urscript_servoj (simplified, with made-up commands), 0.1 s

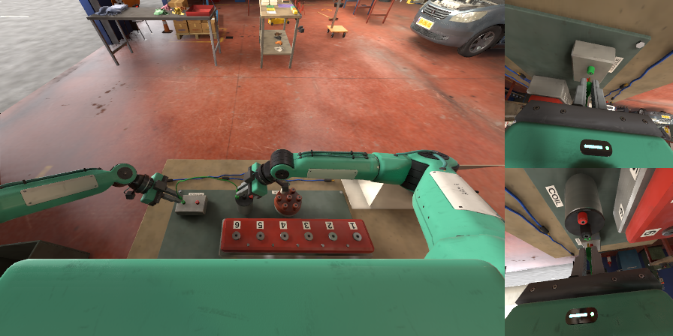R joints 67 33 -92 117 71 -46 -8, 443 46 153, 0 64 -77, -100 -1 0, 10. L joints 63 74 -96 110 115 -45 -78, 444 301 89, -1 -64 -77, 100 -1 -1, 10. Torso joints 776. Base. Head 0 53. Camera 130 2 709, 60 0 -80, 0 -100 0
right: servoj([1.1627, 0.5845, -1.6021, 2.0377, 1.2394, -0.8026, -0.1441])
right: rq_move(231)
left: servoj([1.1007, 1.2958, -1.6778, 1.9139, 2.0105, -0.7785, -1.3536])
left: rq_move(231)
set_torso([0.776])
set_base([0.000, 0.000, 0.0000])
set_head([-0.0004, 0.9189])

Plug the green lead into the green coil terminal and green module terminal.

right: servoj([1.1594, 0.5840, -1.6039, 2.0346, 1.2371, -0.8000, -0.1465])
right: rq_move(255)
left: servoj([1.1051, 1.2948, -1.6896, 1.9103, 2.0209, -0.7689, -1.3684])
left: rq_move(254)
set_base([0.000, 0.000, -0.0001])
